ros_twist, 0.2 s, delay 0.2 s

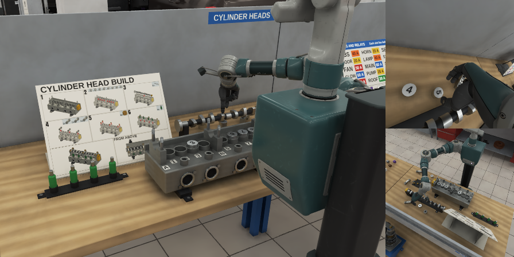R 720 -217 91, 1 1 -100, 77 -64 0, 46, tips 15 16 124, 23 77 125, 6 77 126, -10 40 66, -21 39 59. Base. Camera -462 587 640, 79 -44 -42, -48 -88 3

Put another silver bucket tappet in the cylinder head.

twist: {linear: {x: -0.006, y: -0.003, z: -0.070}, angular: {x: 0.00, y: 0.00, z: 0.00}}
gripper: {position: 0.046}
thumb: {thumb_x: 0.000, thumb_y: 0.000, thumb_z: 0.000}
index: {index_x: 0.000, index_y: 0.000, index_z: 0.000}
middle: {middle_x: 0.000, middle_y: 0.000, middle_z: 0.000}
ring: {ring_x: 0.000, ring_y: 0.000, ring_z: 0.000}
little: {little_x: 0.000, little_y: 0.000, little_z: 0.000}
cmd_vel: {linear: {x: 0.000, y: 0.000}, angular: {z: 0.00}}
